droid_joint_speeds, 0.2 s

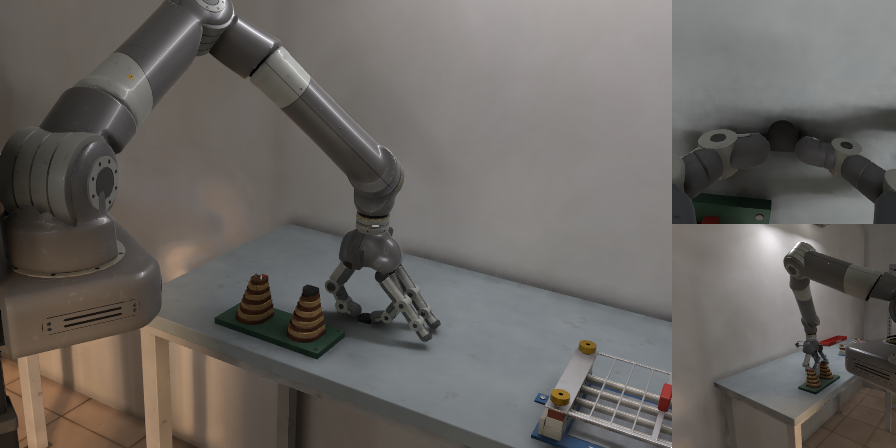R joints -42 59 -50 105 46 56 4, 589 38 10, 0 0 -100, 51 -86 0, 19, tips 0 -23 158, 30 121 160, 0 19 160, -30 125 157. Torso joints 791. Base. Camera -145 -922 638, 53 77 -35, 83 -55 5

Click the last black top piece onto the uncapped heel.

[0.00, 0.00, 0.00, 0.00, 0.00, 0.00, 0.00, 0.98, 0.000, 0.012, -0.004, 0.000, -0.015, 0.015, 0.000, -0.022, -0.009, 0.000, -0.027, 0.026, 0.000, 0.000, 0.000, 0.00]
